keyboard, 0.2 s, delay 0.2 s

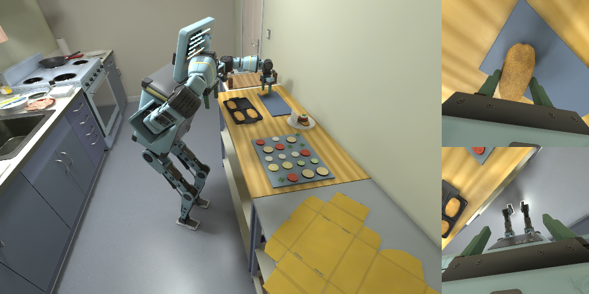R -74 517 1032, 0 100 0, -35 0 -94, 110. L 321 767 1656, 0 100 -1, 55 -1 -83, 61. Base. Camera 823, -3 62 78, 100 6 0

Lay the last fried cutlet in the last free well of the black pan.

L> a21 r1 s11 q8 x1
